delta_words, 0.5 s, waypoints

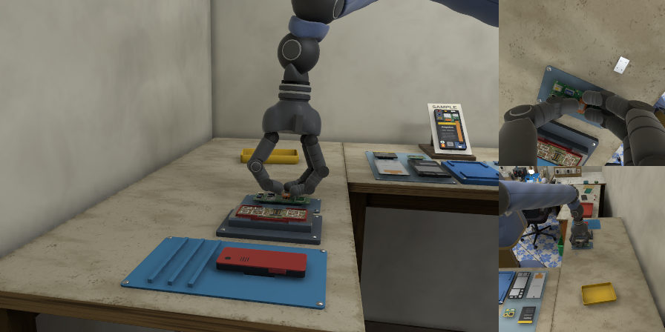R 70 230 764, -7 99 -7, 99 8 15, 5, tips 0 -16 159, 15 10 160, -15 15 161. Camera 251, 0 23 97, 100 -1 0

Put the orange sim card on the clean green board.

R left 1 down 3 near 1 cw 1 close 3t500502499i500500500m500497499
